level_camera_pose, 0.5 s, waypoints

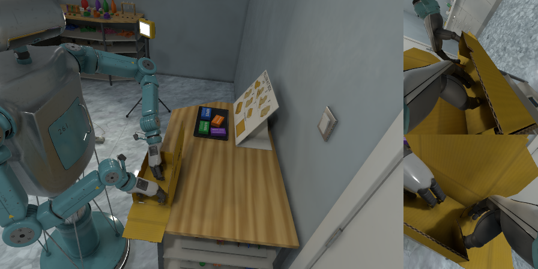R -126 781 584, 3 97 26, 99 0 -11, 57, tips 13 12 124, 21 83 125, 4 84 125. L -104 799 720, 32 95 -1, -8 3 100, 35, tips 15 -22 124, 21 -70 125, 4 -73 126. Base. Camera 818, 6 62 78, 100 -9 0
R469695396503597526599500489057t500500500i500500500m500500500 L474700430532595499492503600035t500500500i500500500m500500500 B500500500

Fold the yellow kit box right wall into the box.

R473696401503597523599500489058t504498500 L474703431531595502492500600043t501501500i503486502
